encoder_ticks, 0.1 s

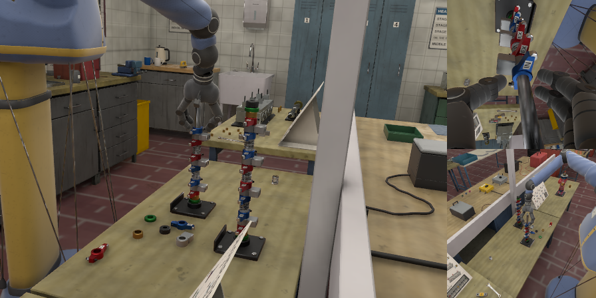R joints 94 67 -119 116 -49 12 -32, 592 -307 311, -6 47 -88, -98 15 14, 46, tips 0 -35 177, 15 34 178, -15 33 178. Torso joints 906. Base. Camera 650 -1614 602, 2 96 -28, 100 -1 6
3114,2805,699,3372,1495,2180,1689,46,0,-35,177,15,34,178,-15,33,178,906,0,0,2048

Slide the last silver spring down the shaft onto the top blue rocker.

3118,2808,702,3375,1490,2183,1691,46,0,-34,176,15,34,179,-15,33,178,906,0,0,2048
